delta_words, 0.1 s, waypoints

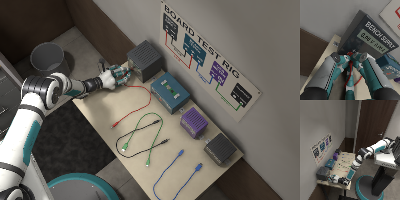R -120 1329 709, 82 27 50, 43 30 -86, 5, tips 0 -11 145, 13 -4 146, 7 8 145, -6 8 145, -9 -3 144. Base. Camera 1369, -1 92 39, 100 1 0

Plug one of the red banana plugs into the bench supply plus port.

R right 12 down 2 away 10 tipaway 0 open 16t500522484i466511471m480473472r519474474l531510473 B500500500
